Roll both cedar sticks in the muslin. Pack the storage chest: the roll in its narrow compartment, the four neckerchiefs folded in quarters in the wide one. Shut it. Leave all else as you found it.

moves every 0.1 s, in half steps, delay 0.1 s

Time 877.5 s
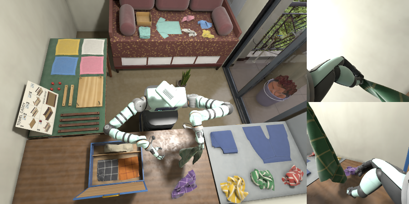C563 R545831309574564520527500404043t512511604i518566606m504567605e441826352 L597768305524579444492559580000t509466604i516459605m503461606e653762376

hold
hold
hold
hold
hold
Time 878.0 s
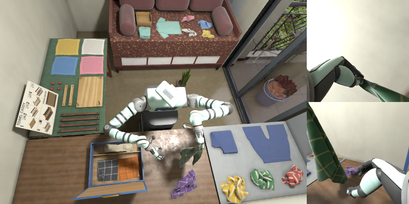C563 R545831309574564520527500404043t512511604i518566606m504567605e441826352 L597768305524579444492559580000t509466604i516459605m503461606e653762376

hold
hold
hold
hold
hold
R504496500t500506500i500495500m500495500 L500496504500504500500
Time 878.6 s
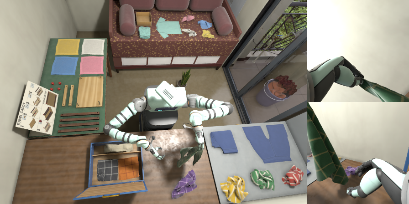C563 R545831309574564520527500404043t512511604i518566606m504567605e441826352 L597768305524579444492559580000t509466604i516459605m503461606e653762376

R508496500 L500494502500510500500
R512494501500500498500t500506500i500494500m500495500 L502494502500514500500
R514494499t500502500i500498500m499500500 L504494502500516502500
R514494499502500498500t501507499i500495499m500498500 L502496502500516502500
R516494501502500496500t500501500i500498500m500499500 L500496502500518500500
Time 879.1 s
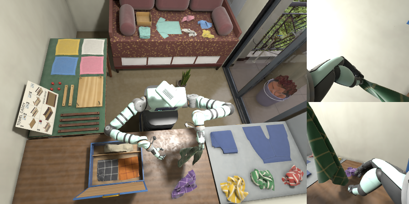C563 R548831309575563520527500404031t512518604i518561606m503562605e443826350 L597767305517580442501559581000t509466604i516460605m503461606e657764376

R516494501500500496500t501506499i500495499m500497499 L500494504500518500500
R514492499t500498500i500502500m500499500 L502494504500518500500
R514492499500500498500i500502500 L502494502500518500500
R514492499500500496500 L500494502500518500500
R514494499500500496500 L500494502500518500500
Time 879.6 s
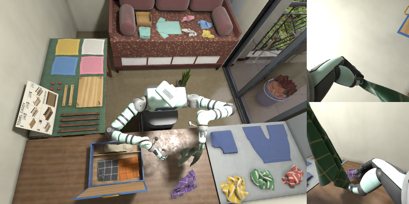C563 R552829308576561521527500404028t513520604i518559605m504560605e446827347 L597766304507580440515559580000t508467604i516460605m503461606e662769378

R514494499 L500494502500518500500
R514494499500500498500 L502496502500518502500
R514494499500500496500 L500494502500518502500
R516492501502500496500 L500494500500518500500
R514492501 L500494500500518500500
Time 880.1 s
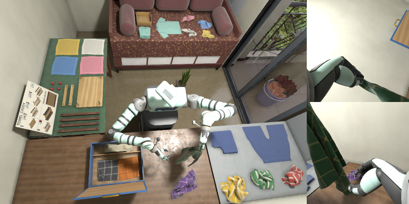C563 R556828307578558522527500404029t513519604i518559605m504560605e450829344 L596766304495580440530559576000t508467605i516460605m503461606e666773379

R514494499500500498500 L500494502500516500500
R514494499500500496500 L500494502500516500500
R514494499500500496500 L500494502500518500500
R514494499 L500494502500518500500
R514492499500500496500 L502494502498518500500
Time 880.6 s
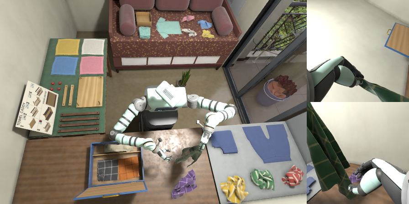C563 R560827306580556523527500404029t513519604i518559605m504560605e453830342 L596765304486580442542558570000t508467605i516460605m503460606e669777379

R514492499 L500494502498518500500e506506502
R514494501500500498500e516512493 L500494500500518500500
R512494501500500498500 L500494502500518502500
R510496499500502496500 L500496502500514502500
R510494501 L500496500500510500500
